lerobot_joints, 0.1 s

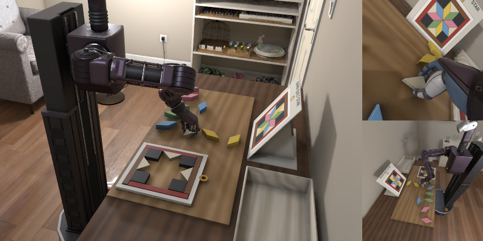R joints 87 -6 -129 111 42 -81 139, 381 84 27, 0 0 -100, 100 -8 0, 30, tips 13 18 104, 20 60 105, 5 60 105, -8 34 54, -18 33 49. Torso joints 644. Base. Camera 554 -1068 824, -15 83 -54, 98 20 3
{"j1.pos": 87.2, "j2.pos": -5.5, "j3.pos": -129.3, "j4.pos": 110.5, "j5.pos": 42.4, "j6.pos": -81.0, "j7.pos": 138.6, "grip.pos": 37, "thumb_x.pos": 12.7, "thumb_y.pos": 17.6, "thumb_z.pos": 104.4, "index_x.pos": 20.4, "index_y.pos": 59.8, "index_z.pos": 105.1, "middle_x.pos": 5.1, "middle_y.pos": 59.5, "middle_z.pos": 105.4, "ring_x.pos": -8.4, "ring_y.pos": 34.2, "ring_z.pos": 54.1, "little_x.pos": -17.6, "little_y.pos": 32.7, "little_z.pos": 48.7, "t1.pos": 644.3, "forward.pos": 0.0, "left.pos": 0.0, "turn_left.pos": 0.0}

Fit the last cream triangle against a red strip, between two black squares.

{"j1.pos": 87.7, "j2.pos": -5.4, "j3.pos": -128.8, "j4.pos": 111.0, "j5.pos": 42.8, "j6.pos": -81.2, "j7.pos": 138.5, "grip.pos": 18, "thumb_x.pos": 13.4, "thumb_y.pos": 22.8, "thumb_z.pos": 103.7, "index_x.pos": 19.3, "index_y.pos": 56.9, "index_z.pos": 105.1, "middle_x.pos": 5.1, "middle_y.pos": 57.3, "middle_z.pos": 104.8, "ring_x.pos": -8.4, "ring_y.pos": 34.2, "ring_z.pos": 52.0, "little_x.pos": -17.7, "little_y.pos": 32.7, "little_z.pos": 46.9, "t1.pos": 644.3, "forward.pos": 0.0, "left.pos": -0.1, "turn_left.pos": 0.0}
